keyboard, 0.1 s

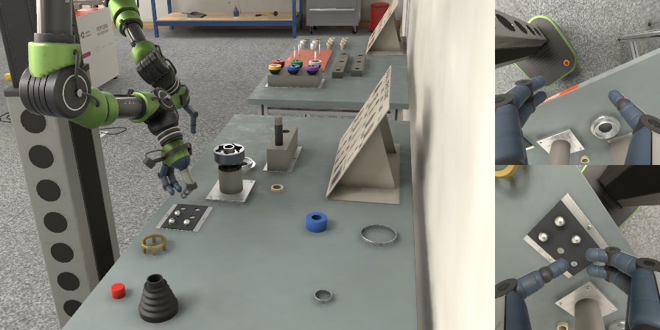R -204 647 1259, 0 100 0, -65 0 76, 21, tips 0 -20 130, 12 18 131, -12 18 131. L -238 605 1593, 0 100 0, 72 0 70, 87, tips 0 53 145, 12 -51 147, -12 -51 147. Base. Camera 706, -2 41 91, 100 5 0

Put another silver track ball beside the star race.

R> a1
